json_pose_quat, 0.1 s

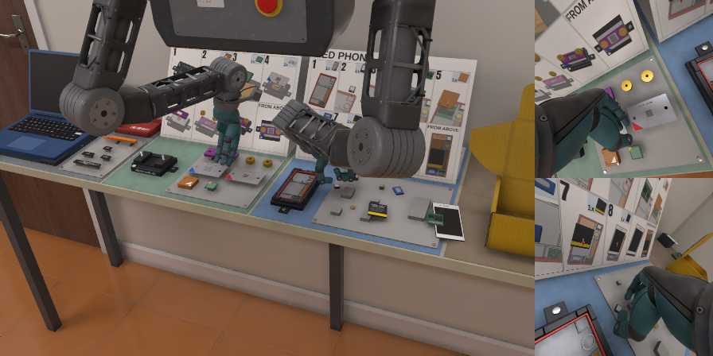R 184 -94 13, 0 0 -100, 50 -87 0, 12, tips 17 28 106, 18 66 107, 6 43 74, -10 40 66. L 153 193 54, -64 0 -77, -75 -24 62, 15, tips 15 -32 124, 21 -62 126, 4 -62 125, -12 -63 122. Camera -881 -403 743, 77 36 -54, 38 -92 -7
{"right": {"position": [0.184, -0.094, 0.013], "rotation": [0.001, 0.967, 0.256, -0.002], "gripper": 0.012, "thumb": [0.017, 0.028, 0.106], "index": [0.018, 0.066, 0.107], "middle": [0.006, 0.043, 0.074], "ring": [-0.010, 0.040, 0.066]}, "left": {"position": [0.153, 0.193, 0.054], "rotation": [0.206, 0.741, -0.580, -0.268], "gripper": 0.015, "thumb": [0.015, -0.032, 0.124], "index": [0.021, -0.062, 0.126], "middle": [0.004, -0.062, 0.125], "ring": [-0.012, -0.063, 0.122]}}

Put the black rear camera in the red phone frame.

{"right": {"position": [0.185, -0.094, 0.004], "rotation": [0.000, 0.965, 0.262, -0.002], "middle": [0.006, 0.044, 0.074], "ring": [-0.010, 0.040, 0.067]}, "left": {"thumb": [0.015, -0.031, 0.124], "index": [0.021, -0.062, 0.125], "ring": [-0.013, -0.062, 0.122]}}
